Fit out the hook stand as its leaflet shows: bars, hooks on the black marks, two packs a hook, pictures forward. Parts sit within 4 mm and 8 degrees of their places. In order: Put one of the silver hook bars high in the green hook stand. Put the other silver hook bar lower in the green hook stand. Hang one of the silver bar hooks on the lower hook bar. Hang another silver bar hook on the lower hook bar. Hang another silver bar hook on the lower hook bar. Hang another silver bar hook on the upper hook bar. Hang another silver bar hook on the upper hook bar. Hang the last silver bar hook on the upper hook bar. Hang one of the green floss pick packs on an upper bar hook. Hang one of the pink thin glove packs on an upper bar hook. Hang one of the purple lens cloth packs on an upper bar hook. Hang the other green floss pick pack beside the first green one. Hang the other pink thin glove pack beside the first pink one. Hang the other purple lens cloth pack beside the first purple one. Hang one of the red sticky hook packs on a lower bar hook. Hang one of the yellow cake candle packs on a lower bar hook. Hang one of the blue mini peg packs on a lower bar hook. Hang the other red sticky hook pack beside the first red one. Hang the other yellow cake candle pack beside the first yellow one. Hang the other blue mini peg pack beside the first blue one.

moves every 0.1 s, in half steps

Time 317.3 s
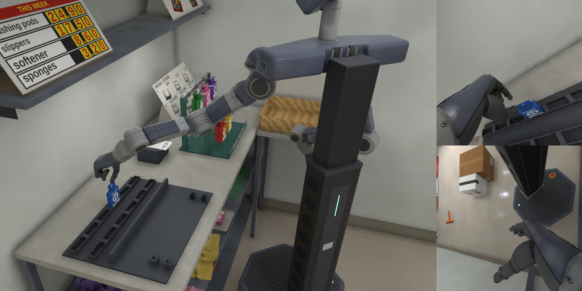C531 R638742606587543526480576438096t515488623i521606624m504606625r487607622l472604602e658685571 L405700521488599503598512482006t515468625i516438626m506456574r490460566l479460559e489663565

L503512500
L503526500
L503532497
L503528497e503504500
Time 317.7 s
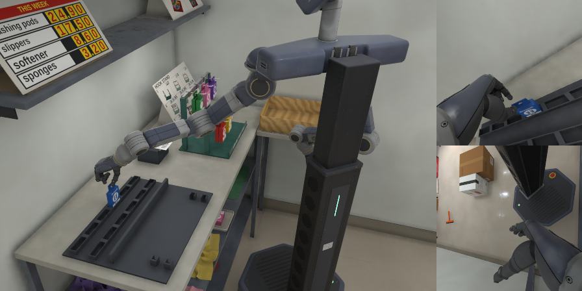C531 R638742606587543526480576438096t515488623i521606624m504606625r487607622l472604602e658685571 L405705521488599503598512482006t515468625i516438626m506456574r490460566l479460559e490664564

L503516497
hold
hold
Lt500495500i500504500
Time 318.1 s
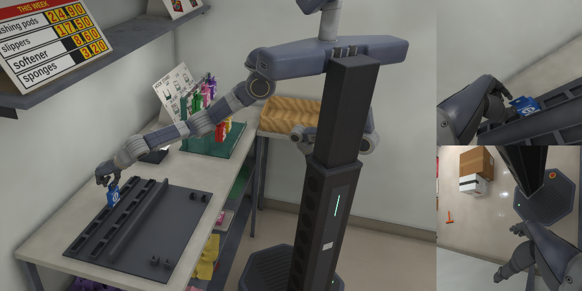C531 R638742606587543526480576438096t515488623i521606624m504606625r487607622l472604602e658685571 L405707521488599503598512482006t515468625i516438626m506456574r490460566l479460559e490664565

Lt500494500i500505500
Li500506500
Lt500495500i501506500
Lt500495500i501506500
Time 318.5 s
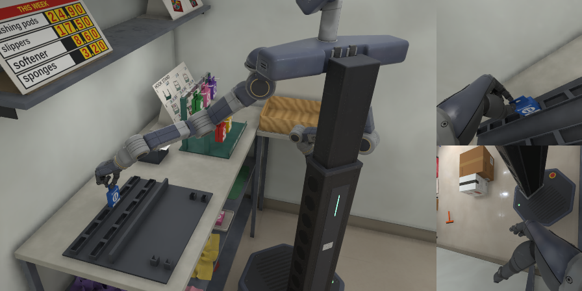C531 R638742606587543526480576438096t515488623i521606624m504606625r487607622l472604602e658685571 L405707521488599503598512482000t515462625i516445626m506456574r490460566l479460559e490664565

Lt500495500i501505500
Lt500496499i500505499
Lt500493497i501509497m501500497r500500498l500500498
Lt501491496i502510496r500500497
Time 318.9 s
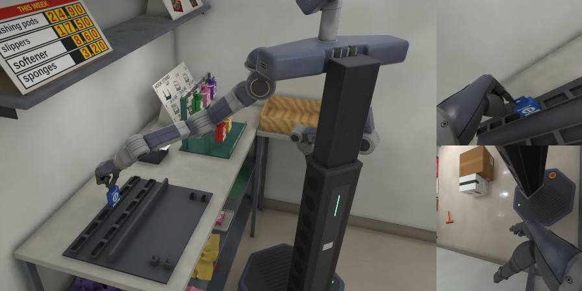C531 R638742606587543526480576438096t515488623i521606624m504606625r487607622l472604602e658685571 L405707521488599503598512482000t515460625i516447626m506456573r490460565l479460558e490664565

Lt501490496i502510496m500500497l501500497
Lt501489497m500500497r500500497
L503494500i501510497m500500497r500500497l501499498
L503480500m500500497l500500498
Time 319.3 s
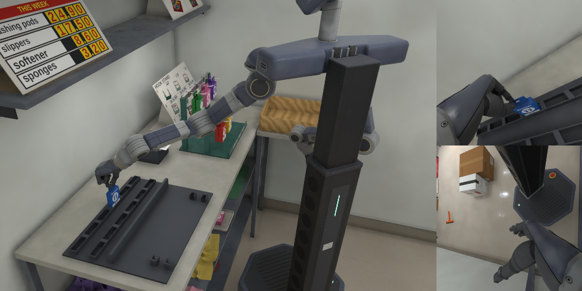C531 R638742606587543526480576438096t515488623i521606624m504606625r487607622l472604602e658685571 L405706521488599503598512482000t515459625i516447626m506456569r490460561l479460556e490664565

L503460500m500500497r500500497l500500498
L504438499
L510422502m500500497r500499497l500499498
L525410511
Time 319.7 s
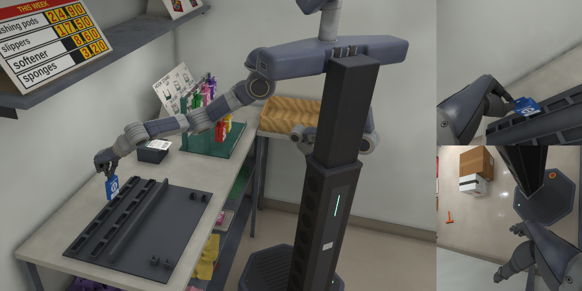C531 R638742606587543526480576438096t515488623i521606624m504606625r487607622l472604602e658685571 L406692522488599503598512482000t515460625i516448626m506456566r490460558l479460553e488661566

L541408521m500500497l500499498e496482529
L561420533
L576438544m500499498r500499499l500499498
L585458552
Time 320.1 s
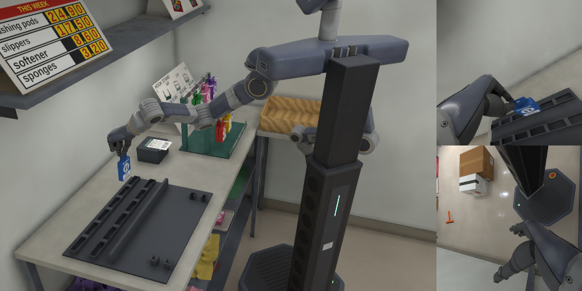C531 R638742606587543526480576438096t515488623i521606624m504606625r487607622l472604602e658685571 L420676530487599503598513482000t515460625i516448626m506456563r490459557l478458551e491661574

L587472558e548522546
L585480562r499499499e557524546
L586486566e566528541
L585490570e573530538
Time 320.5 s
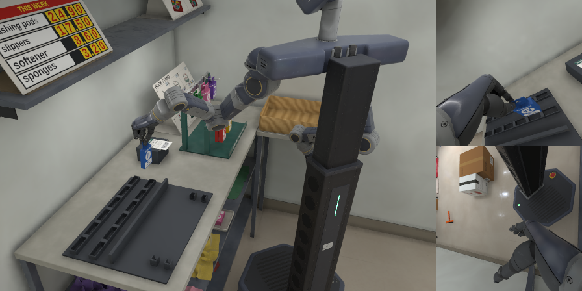C531 R638742606587543526481576438096t515488623i521606624m504606625r487607622l472604602e658685571 L438672545487599503598513482000t515460625i516448626m506455563r490458556l478458551e504667584

L581490573e581528534
L578488575e586526528
L577488577e590524521
L574488579e592522514
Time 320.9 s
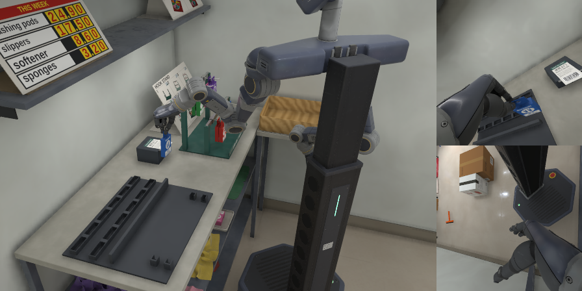C531 R638742606587543526480576438096t515488623i521606624m504606625r487607622l472604602e658685571 L455669562488599503598513482000t515460625i516448626m506455563r490458556l478458551e524673590

L571486579
L569484580
L568482581
L568480581t503489497r500499500
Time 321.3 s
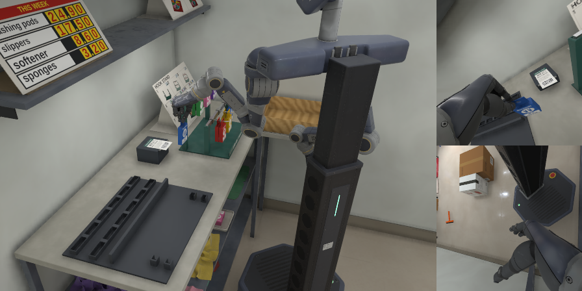C531 R638742606587543526480576438096t515488623i521606624m504606625r487607622l472604602e658685571 L469666578488599503598513482000t515460625i516448626m506455563r490458556l478458551e543677589

L568480581
L568480581e562496493
L565480581e556492498
L565480581e547490500
